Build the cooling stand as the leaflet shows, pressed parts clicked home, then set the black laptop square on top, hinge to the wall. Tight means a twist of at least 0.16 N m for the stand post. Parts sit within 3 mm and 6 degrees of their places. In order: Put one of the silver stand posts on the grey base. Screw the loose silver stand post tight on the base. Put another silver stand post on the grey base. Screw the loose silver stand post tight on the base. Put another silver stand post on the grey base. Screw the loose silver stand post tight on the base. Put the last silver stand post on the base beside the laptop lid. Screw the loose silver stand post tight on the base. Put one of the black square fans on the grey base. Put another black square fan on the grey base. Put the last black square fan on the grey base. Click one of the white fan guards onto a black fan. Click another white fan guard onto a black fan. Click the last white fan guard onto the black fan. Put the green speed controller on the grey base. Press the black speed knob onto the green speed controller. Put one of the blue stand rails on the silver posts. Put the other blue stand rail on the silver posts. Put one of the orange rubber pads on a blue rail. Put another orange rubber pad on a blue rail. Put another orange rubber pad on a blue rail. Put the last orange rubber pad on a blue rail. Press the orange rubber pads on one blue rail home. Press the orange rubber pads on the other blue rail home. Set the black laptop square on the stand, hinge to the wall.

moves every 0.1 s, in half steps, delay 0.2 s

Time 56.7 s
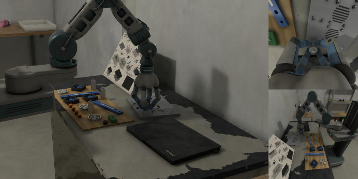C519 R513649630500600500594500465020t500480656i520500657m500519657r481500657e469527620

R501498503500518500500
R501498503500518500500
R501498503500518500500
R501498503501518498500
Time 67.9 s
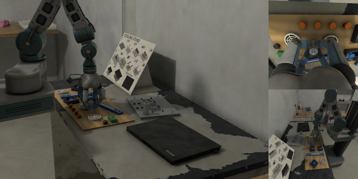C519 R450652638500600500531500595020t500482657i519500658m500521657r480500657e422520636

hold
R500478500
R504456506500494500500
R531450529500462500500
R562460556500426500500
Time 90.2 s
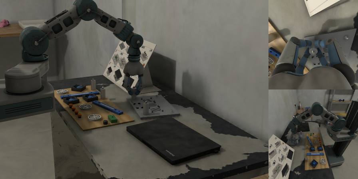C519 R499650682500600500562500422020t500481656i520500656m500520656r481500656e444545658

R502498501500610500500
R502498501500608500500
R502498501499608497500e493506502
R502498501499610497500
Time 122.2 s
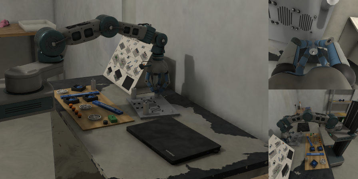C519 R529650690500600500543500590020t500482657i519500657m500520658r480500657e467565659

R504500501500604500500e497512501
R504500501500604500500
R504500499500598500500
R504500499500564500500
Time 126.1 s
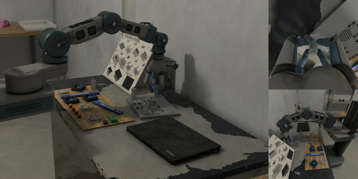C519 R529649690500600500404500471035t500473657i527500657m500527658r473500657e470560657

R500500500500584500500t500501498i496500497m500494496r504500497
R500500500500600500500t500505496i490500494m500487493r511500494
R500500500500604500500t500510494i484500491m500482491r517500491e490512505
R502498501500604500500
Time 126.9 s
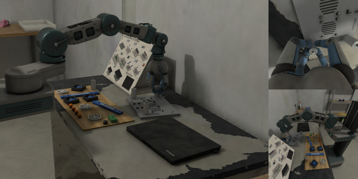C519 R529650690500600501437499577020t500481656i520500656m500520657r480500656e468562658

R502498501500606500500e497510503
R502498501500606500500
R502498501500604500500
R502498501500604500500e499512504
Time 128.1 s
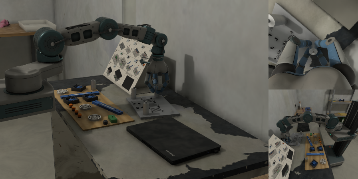C519 R529650690500600500600500504020t500480656i519500656m500520656r480500656e466567659

hold
R503496499500494500500t500504498i493500496m500492496r507500496
R503496499500482500500t500501500i499500500m500501500r499500500
R503498499500450500500t500498500i502500500m500502500r498500500
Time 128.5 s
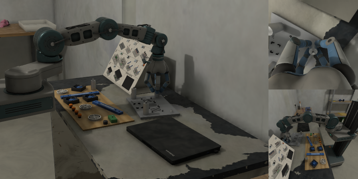C519 R529650690500600500600500500020t500480656i519500656m500520656r480500656e466567659

R503498499500416500500t500497500i504500500m500503500r497500500e503498499
R503498499500398500500
R500498500500394500500m500502500
R498500499500394500500
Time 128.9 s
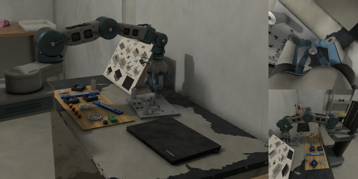C519 R529650690500600500591500541026t500477656i523500656m500522657r477500656e467566659

R498500499500396500500e500496500
R500500500500396500500t500499500i501500500m500502500r498500500
R499500502500396500500
R501500498500396500500t500498501i502500501m500502501r498500501
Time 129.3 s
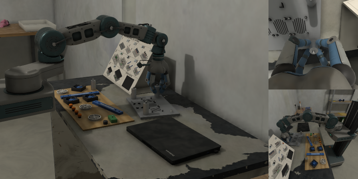C519 R529650690500600500538500592028t500477656i524500656m500524657r476500656e467564658

R500498500500396500500t500498501m500502501r498500501
R500498500500396500500t500498501i502500501e503496499
R500500500500396500500
R500500500500396500500
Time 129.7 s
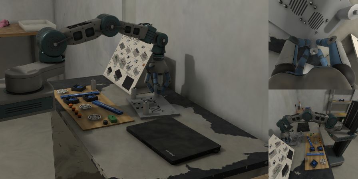C519 R529649690500600500464500593032t500475657i526500657m500526657r474500657e469563658

R500500500501396498500t500499500
R500500500501396498500e502494501
R500500500500396500500
R500498500500396500500
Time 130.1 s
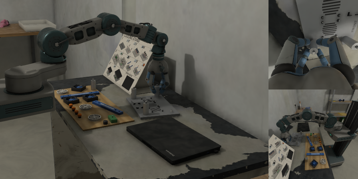C519 R529650690500600500410500544034t500473657i526500657m500526658r474500657e469561657

R501498498500402500500
R500498500500436500500
hold
hold
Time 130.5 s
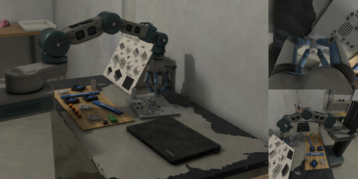C519 R529649690500600500403500475034t500473657i526500657m500526658r474500657e470560657

hold
R500500500500506500500t500511500i489500500m500489500r511500500
R500500500500518500500t500502499i496500498m500495498r504500498
R500500500500550500500t500503500i497500500m500496500r504500500
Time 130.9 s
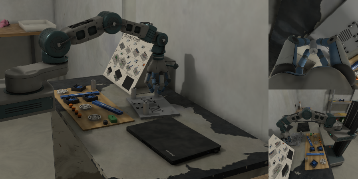C519 R529649690500600500404500471034t500473657i526500657m500526658r474500657e470560657

R501500498500584500500t500501500i499500500m500498499e491510503
R501500498500602500500t500506499i492500498m500491497r508500498
R500500500500604500500t500510496i485500494m500484493r515500494
R502500501500604500500t500511495i482500491m500480491r519500491
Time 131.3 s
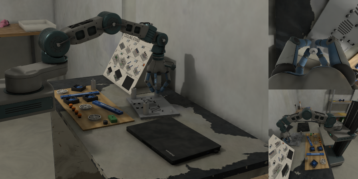C519 R529649690500600500401500514024t500479657i521500657m500522658r478500658e469561657

R502500501500604500500m500481491r517500491
R502500501500604500500t500510495
R502500501500604500500e495510503
R502500501500604500500
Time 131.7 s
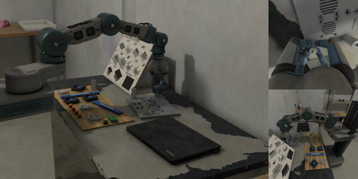C519 R529650690500600500437499577020t500481657i520500657m500520657r481500657e469562658

R502500501500604500500
R502500501500604500500
R502500501500606500500e497512503
R502500501500606500500
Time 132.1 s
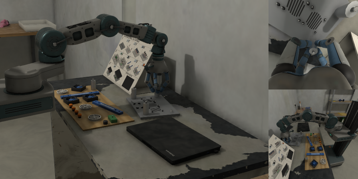C519 R529650690500600501507499600020t500481656i520500657m500520657r481500657e468563658

R502500501500604500500
R502500501500604500500
R502500501500604500500e495514503
R503500499500604500500
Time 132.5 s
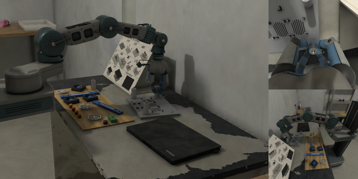C519 R529650690500600500573500568020t500481656i520500657m500520657r481500657e467565659

R503500499500598500500
R503500499500564500500
hold
hold
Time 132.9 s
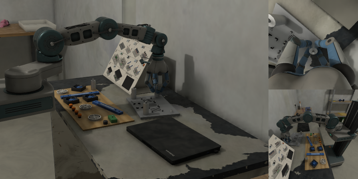C519 R529650690500600500600500504020t500481657i520500657m500520657r481500657e466567659

hold
R503500499500494500500t500505498i491500496m500491496r508500496
R503500499500482500500t500501500i499500500m500501500r499500500
R503500499500448500500t500498500i502500500m500502500r498500500
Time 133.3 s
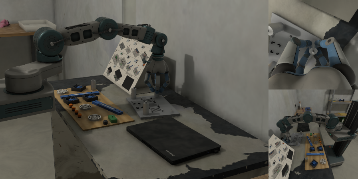C519 R529650690500600500600500500020t500481657i520500657m500520657r480500657e466567659

R503500499500416500500t500496500i504500500m500504500r496500500e504500499
R503500499500398500500t500496500i505500500m500504500r496500500
R500500500500394500500
R500498500500394500500t500498500m500503500
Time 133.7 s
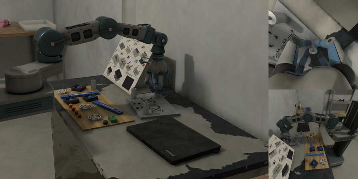C519 R529650690500600500591500541027t500477657i523500657m500523657r477500657e467566659

R500500500500396500500t500498500r498500500e503496499
R500500500500396500500i501500500
R497500501500396500500i501500500m500501500
R500498500500396500500t500499500
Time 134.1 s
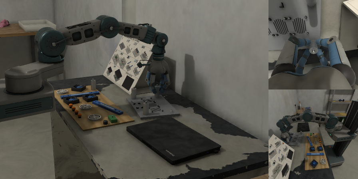C519 R529650690500600500538500592033t500474657i526500657m500526658r474500657e468565658

R501500498500396500500e503496499
R500500500500396500500
R499500502500396500500
R500500500501396498500
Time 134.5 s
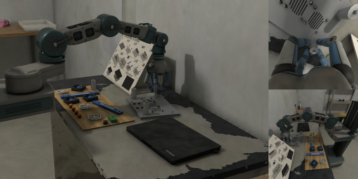C519 R529650690500600500464499593034t500473657i526500657m500527658r473500657e469563658

R501498498501396498500
R500498500500396500500e501496498
R500500500500396500500
R500500500500396500500
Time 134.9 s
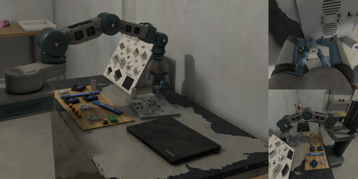C519 R529649690500600500410500544035t500473657i527500657m500527658r473500657e469561657

R500500500500402500500
R502498501500436500500
R500500500
hold
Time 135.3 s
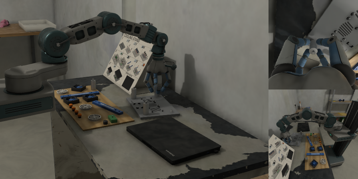C519 R529649690500600500403500475035t500473657i527500657m500527658r473500657e470560657

hold
hold
R500500500500506500500t500511500i489500500m500489500r511500500
R500500500500518500500t500502500i496500499m500496499r503500499
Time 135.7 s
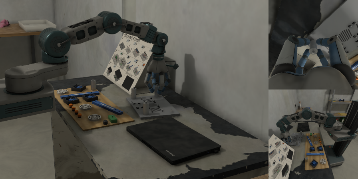C519 R529649690500600500404500470035t500473657i527500657m500527658r473500657e470560657

R500500500500550500500t500506498i490500496m500489496r510500496
R500500500500584500500t500505500i499500500m500500499r500500499e492510504
R500500500500600500500t500504501i501500501r499500501
R500498500500604500500t500499500i499500500m500497499r502500500
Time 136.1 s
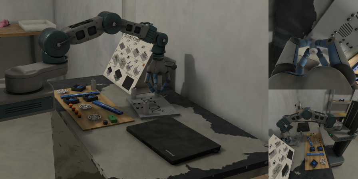C519 R529650690499600500400499504022t500480657i520500656m500521657r479500656e470561657

R500500500500604500500t500502497i490500495m500488495r509500496
R500502500500604500500t500507494i483500491m500482491r515500492
R500500500500604500500t500509495i482500491m500481491r516500492e494512504
R502500501500604500500m500483491
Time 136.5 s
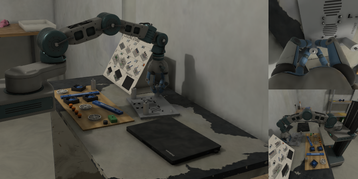C519 R529650690500600501430500571021t500480656i520500657m500521657r480500656e469562658

R502498501500606500500r514500493
R502498501500606500500
R502498501500604500500i483501491
R502498501500604500500i483501491e497514503
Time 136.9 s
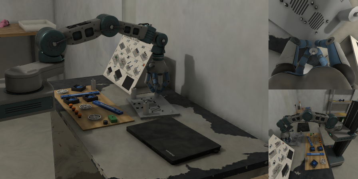C519 R529650690500600500498499600020t500481656i520500656m500520656r480500656e468563658

R502498501500604500500
R502498501500604500500
R502498501500604500500
R502498501500604500500
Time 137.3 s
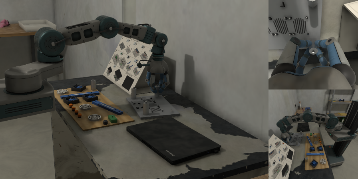C519 R529650690500600500567500575020t500481656i520500656m500520656r480500656e467565659

R504498501500604500500e497514501
R504498501500598500500
R503498499500564500500
hold
